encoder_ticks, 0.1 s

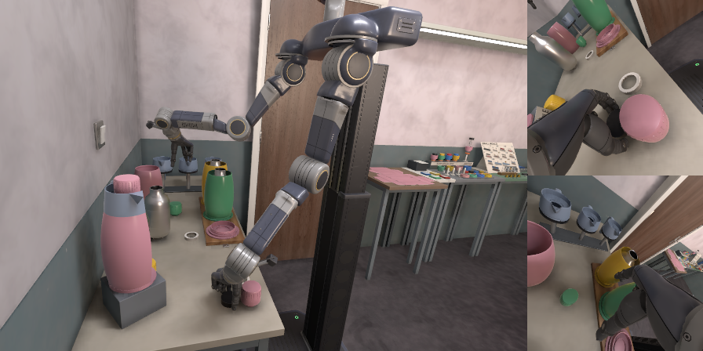R joints 0 44 24 49 -53 -102 104, 501 -402 293, -3 0 -100, -59 -81 2, 96, tips 15 -12 123, 23 104 125, 6 107 125, -10 40 66, -21 39 60. L joints 1 15 35 33 28 -65 -130, 355 193 16, 0 0 -100, -18 98 0, 58, tips 15 -10 124, 24 -83 125, 6 -84 125, -10 -40 66, -21 -39 59. Torso joints 829. Base. Camera 493 908 635, -27 -92 -29, -96 26 8
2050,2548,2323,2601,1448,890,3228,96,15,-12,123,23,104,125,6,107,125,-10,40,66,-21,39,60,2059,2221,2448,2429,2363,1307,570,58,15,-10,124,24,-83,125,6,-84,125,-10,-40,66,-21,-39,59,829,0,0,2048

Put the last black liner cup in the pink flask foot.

2050,2548,2323,2601,1448,891,3228,96,15,-13,123,23,106,125,7,107,126,-10,40,66,-21,39,60,2059,2221,2448,2429,2363,1307,571,37,15,-14,124,24,-81,125,6,-83,125,-10,-41,66,-21,-39,60,829,0,0,2048
